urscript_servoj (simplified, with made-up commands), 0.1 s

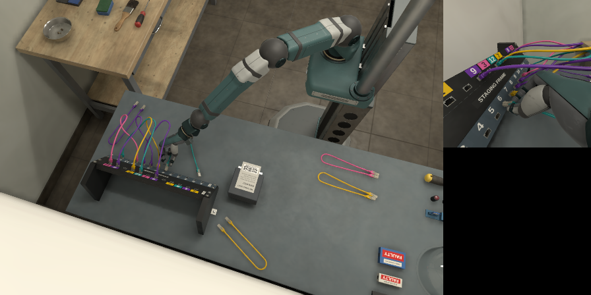R joints -46 70 58 -1 60, 603 620 921, -5 70 -71, 100 4 -3, 1, tips 17 35 125, 16 58 126, 7 45 63. Torso joints 680. Base. Camera 210 932 2090, 16 -35 -93, -95 -30 -5
servoj([-0.8069, 1.2154, 1.0039, -0.0226, 1.0434])
rq_move(252)
set_thumb([0.017, 0.035, 0.125])
set_index([0.016, 0.058, 0.126])
set_middle([0.007, 0.045, 0.063])
set_torso([0.680])
set_base([0.000, 0.000, 0.0000])

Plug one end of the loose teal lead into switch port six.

servoj([-0.8063, 1.2291, 0.9806, -0.0060, 1.0387])
rq_move(254)
set_thumb([0.017, 0.046, 0.122])
set_index([0.018, 0.048, 0.123])
set_middle([0.007, 0.045, 0.064])
set_base([0.000, 0.000, 0.0002])
